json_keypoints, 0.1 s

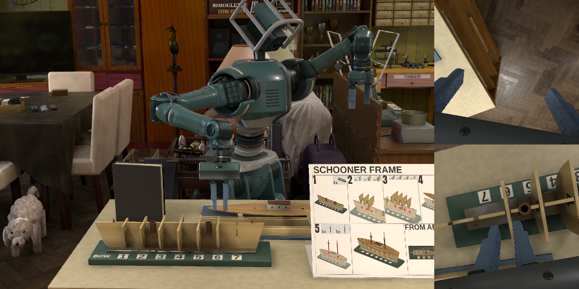R 371 -664 138, 21 -26 -94, -79 -62 0, 18. L 405 101 318, 0 0 -100, 0 100 0, 110. Base. Camera 1262 -1717 667, -63 74 -25, 76 65 -2
{"right": {"points": [346.0, -631.8, 251.0, 386.3, -651.9, 138.2, 356.6, -675.3, 138.0]}, "left": {"points": [404.4, 100.7, 437.6, 404.4, 165.6, 317.6, 404.6, 35.6, 317.6]}, "base": [0.0, 0.0, 0.000]}

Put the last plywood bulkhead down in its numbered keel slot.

{"right": {"points": [352.3, -620.0, 258.0, 393.9, -635.8, 145.0, 366.6, -662.0, 144.9]}, "left": {"points": [404.5, 100.6, 437.5, 404.5, 165.6, 317.4, 404.7, 35.6, 317.5]}, "base": [0.1, 0.0, 0.000]}
